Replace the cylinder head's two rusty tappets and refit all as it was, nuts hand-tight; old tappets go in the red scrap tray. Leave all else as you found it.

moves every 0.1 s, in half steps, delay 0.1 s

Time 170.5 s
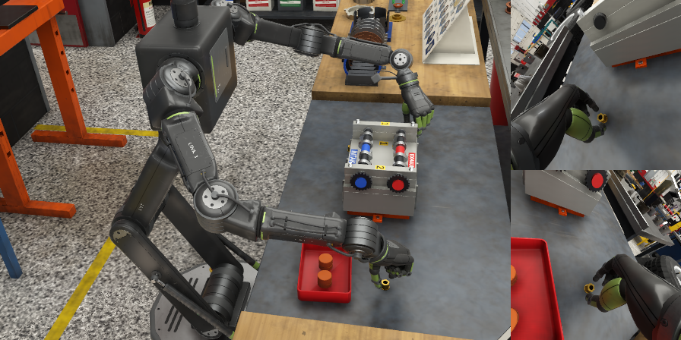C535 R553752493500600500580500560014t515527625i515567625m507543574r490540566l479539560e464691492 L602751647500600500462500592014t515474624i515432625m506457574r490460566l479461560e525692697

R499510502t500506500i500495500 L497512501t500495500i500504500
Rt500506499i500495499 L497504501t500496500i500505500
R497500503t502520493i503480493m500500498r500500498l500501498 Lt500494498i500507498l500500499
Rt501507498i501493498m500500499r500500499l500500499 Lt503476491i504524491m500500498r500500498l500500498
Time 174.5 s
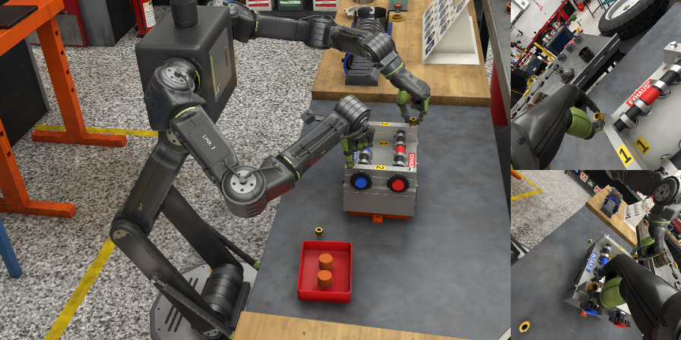C535 R542716563501600502543498590003t515534624i515561625m506544566r490542559l479541553e475687496 L591715608504600498419504559005t516467624i515439625m506456564r490457557l479459552e533681689

R497498501500588500500i502487495l500501498 L499500502498588499500t500488497i502514496
R497496501500586500500t502513496i502486496m500501498 L501498503498588499500t500483494i503518493r500500499l500499500
R497496501500586500500t502514496r500501498 L501498503498586499500t500484495i503518494m500499499l500499499
R497496501500586500500t503515495i503484494m500500499l500500499 L499496502500586500500t500487496i503515495
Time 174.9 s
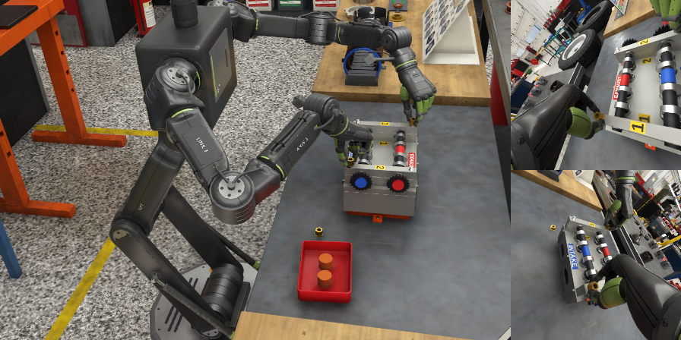C535 R541716563501600501588499547004t515534624i515561625m506545564r490543557l478542552e472689495 L591715608502600496470504595004t516466624i516440625m506455564r490457557l478458552e534680687

R499494502498584499500t502512496i502486495m500500499 L499496502500584500500t499489497i502513496
R499494502498582499500t502508498i502489497 L502496501498584499500t499491497i502511496
R499494502499574497500t501504499i501495499 L499496502498576499500t499495499i500506499
R497494501501562498500t500501500i500501500m500500501 L499496502500562500500t499500500i500501500
